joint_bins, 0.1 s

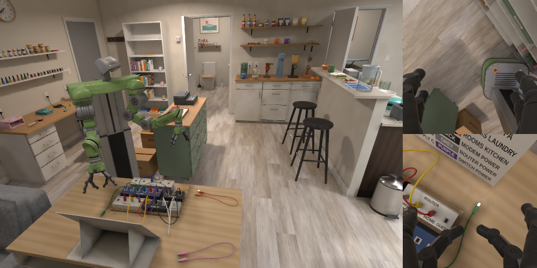R joints 10 -5 77 47 41 -125 137, 592 -294 975, 30 -10 -95, -23 -97 3, 126, tips 18 -84 143, 18 82 143, -18 18 147, -18 -18 147. L joints 34 -40 94 63 72 -161 128, 363 385 941, 0 0 -100, 0 -100 0, 126, tips 18 74 147, 18 -74 147, -18 -74 147, -18 74 147. Torso joints 698. Base. Camera 1777 -419 1775, -73 53 -43, 60 80 -4

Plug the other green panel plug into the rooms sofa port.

130 135 125 118 124 130 147 254 128 128 128 128 128 128 128 128 128 128 128 128 128 128 128 128 128 128 128 255 128 128 128 128 128 128 128 128 128 128 128 128 128 128 128 128
